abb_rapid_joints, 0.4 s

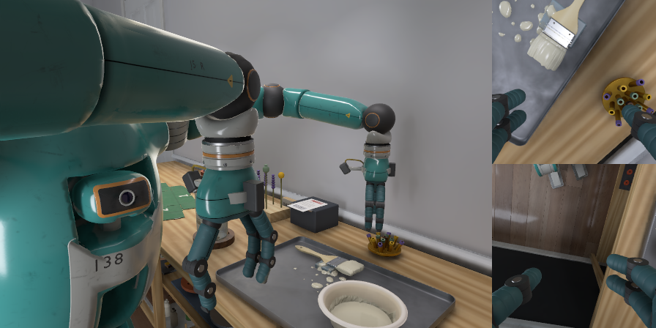R joints 110 50 -76 117 102 -87 17, 372 -54 219, 0 -1 -100, 27 96 -1, 65, tips 0 -42 146, 12 41 147, -12 40 147. L joints 79 88 -70 87 -82 81 114, 486 458 142, 0 -1 -100, -11 99 -1, 97, tips 0 58 146, 12 -56 147, -12 -57 147. Torso joints 457. Base. Camera 557 -390 447, -43 88 -21, 90 43 -3
T_ROB_R: MoveAbsJ [109.7,50.3,-75.6,117.5,102.2,-87.0,16.6], vmax, fine, tool0;
T_ROB_R: g_MoveTo 65.0;
T_ROB_R: Set_thumb [0.0,-41.6,145.5];
T_ROB_R: Set_index [11.5,40.5,146.6];
T_ROB_R: Set_middle [-11.5,40.5,146.6];
T_ROB_L: MoveAbsJ [79.5,87.7,-70.2,87.4,-81.6,80.5,114.2], vmax, fine, tool0;
T_ROB_L: g_MoveTo 96.8;
T_ROB_L: Set_thumb [0.0,57.6,145.6];
T_ROB_L: Set_index [11.5,-56.0,146.9];
T_ROB_L: Set_middle [-11.5,-56.6,146.9];
Set_torso [457.3];
Set_base [0.0,0.0,0.0];

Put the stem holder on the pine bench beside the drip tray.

T_ROB_R: g_MoveTo 65.6;
T_ROB_R: Set_thumb [0.0,-42.5,145.5];
T_ROB_R: Set_index [11.5,40.9,146.6];
T_ROB_R: Set_middle [-11.5,40.6,146.6];
T_ROB_L: MoveAbsJ [75.9,83.3,-71.3,67.8,-80.7,78.2,120.9], vmax, fine, tool0;
T_ROB_L: g_MoveTo 97.6;
T_ROB_L: Set_thumb [0.0,57.8,145.5];
T_ROB_L: Set_index [11.5,-56.9,146.6];
T_ROB_L: Set_middle [-11.5,-56.9,146.9];
Set_base [0.0,-0.1,0.0];
